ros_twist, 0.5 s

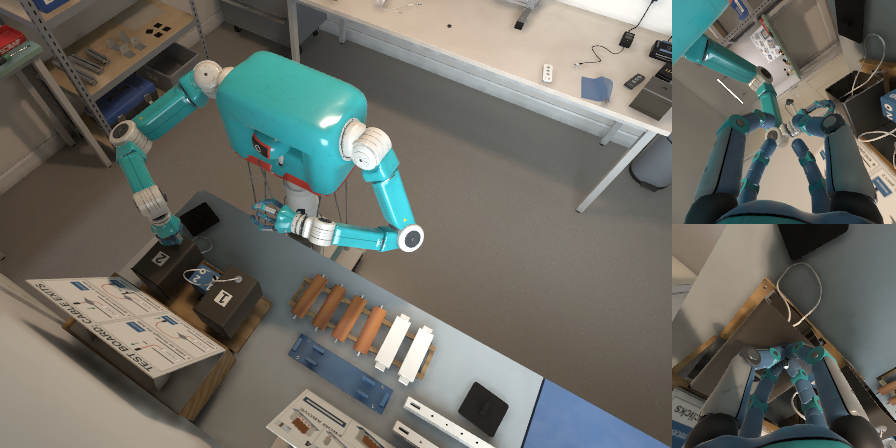R 466 -161 185, 0 0 -100, 2 100 0, 2, tips 0 -7 122, 10 0 123, 0 8 122, -7 0 123. L 289 51 285, 15 -99 -7, -18 4 -98, 29, tips 0 21 123, 22 0 123, 0 -21 123, -22 0 123. Base. Camera 773 596 1337, -46 -26 -85, -51 86 2

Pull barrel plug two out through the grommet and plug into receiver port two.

right_twist: {linear: {x: 0.000, y: 0.000, z: 0.000}, angular: {x: 0.00, y: 0.00, z: 0.00}}
right_gripper: {position: 0.000}
right_thumb: {thumb_x: 0.000, thumb_y: 0.004, thumb_z: -0.006}
right_index: {index_x: -0.004, index_y: 0.000, index_z: -0.008}
right_middle: {middle_x: 0.000, middle_y: -0.007, middle_z: -0.013}
right_ring: {ring_x: 0.004, ring_y: 0.000, ring_z: -0.009}
left_twist: {linear: {x: 0.000, y: 0.000, z: 0.000}, angular: {x: 0.00, y: 0.00, z: 0.00}}
left_gripper: {position: 0.030}
left_thumb: {thumb_x: 0.000, thumb_y: 0.000, thumb_z: 0.000}
left_index: {index_x: 0.000, index_y: 0.000, index_z: 0.000}
left_middle: {middle_x: 0.000, middle_y: 0.000, middle_z: 0.000}
left_ring: {ring_x: 0.000, ring_y: 0.000, ring_z: 0.000}
cmd_vel: {linear: {x: 0.000, y: 0.000}, angular: {z: 0.000}}
